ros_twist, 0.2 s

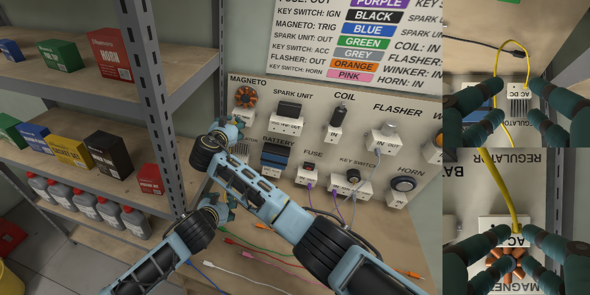R 702 -35 1108, 91 -33 -26, 34 94 0, 9, tips 19 -12 131, 19 13 131, -19 12 131, -19 -12 131. L 522 -1 938, 74 -26 -62, 33 94 0, 23, tips 18 20 131, 19 -20 131, -19 -20 131, -19 20 131. Base. Head 0 41. Camera 138 1 1500, 75 0 -66, 0 -100 0

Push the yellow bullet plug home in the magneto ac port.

right_twist: {linear: {x: 0.035, y: -0.015, z: -0.002}, angular: {x: 0.00, y: 0.00, z: 0.00}}
right_gripper: {position: 0.001}
right_thumb: {thumb_x: -0.001, thumb_y: 0.013, thumb_z: -0.005}
right_index: {index_x: 0.000, index_y: -0.021, index_z: -0.010}
right_middle: {middle_x: 0.000, middle_y: -0.020, middle_z: -0.010}
right_ring: {ring_x: 0.000, ring_y: 0.018, ring_z: -0.011}
left_twist: {linear: {x: 0.000, y: 0.000, z: 0.000}, angular: {x: 0.00, y: 0.00, z: 0.00}}
left_gripper: {position: 0.023}
left_thumb: {thumb_x: 0.000, thumb_y: 0.000, thumb_z: 0.000}
left_index: {index_x: 0.000, index_y: 0.000, index_z: 0.000}
left_middle: {middle_x: 0.000, middle_y: 0.000, middle_z: 0.000}
left_ring: {ring_x: 0.000, ring_y: 0.000, ring_z: 0.000}
cmd_vel: {linear: {x: 0.000, y: 0.000}, angular: {z: 0.00}}
head: {pan: 0.00, tilt: 0.00}
